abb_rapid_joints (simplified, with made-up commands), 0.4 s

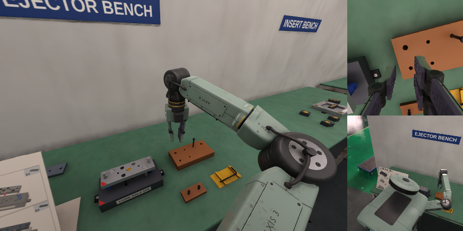R joints 72 108 -71 98 -69 105 38, 670 -156 138, 0 0 -100, -9 -100 0, 24. Torso joints 590. Base. Camera 243 -25 495, 84 -24 -49, -27 -96 0
MoveAbsJ [72.0,107.6,-71.1,98.5,-68.7,105.2,37.5], v10, fine, tool0;
g_MoveTo 24.4;
Set_torso [589.9];
Set_base [0.0,0.0,0.0];

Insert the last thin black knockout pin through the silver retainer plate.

MoveAbsJ [73.9,107.4,-77.2,88.2,-72.6,102.8,23.5], v300, fine, tool0;
Set_torso [591.0];
Set_base [0.1,0.0,0.0];
